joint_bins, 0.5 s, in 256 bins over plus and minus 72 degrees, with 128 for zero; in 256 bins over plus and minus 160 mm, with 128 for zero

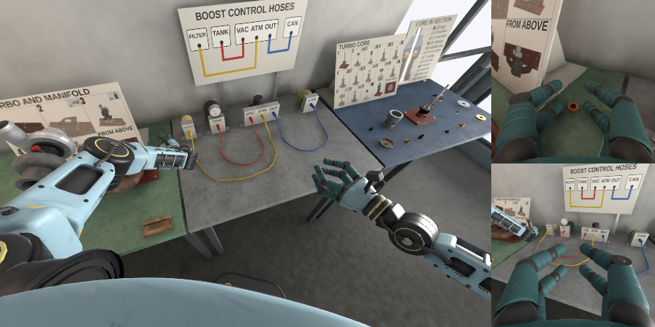R joints -4 78 -32 132 -101 -8 -113, 441 -137 213, 67 72 -17, 73 -68 -1, 19, tips 19 -18 131, 19 17 131, -19 17 131, -19 -17 131. L joints 66 32 -124 52 19 -77 -132, 581 504 34, 42 87 -24, 90 -43 0, 30, tips 19 23 131, 19 -23 131, -19 -23 131, -19 23 131. Torso joints 802. Base. Head 11 54. Camera 125 14 633, 57 12 -81, 20 -98 0

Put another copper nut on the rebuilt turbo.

128 128 128 128 128 128 128 43 128 128 128 128 128 128 128 128 128 128 128 128 126 126 128 124 128 130 128 68 128 128 128 128 128 128 128 128 128 128 128 128 128 128 128 128 128 128
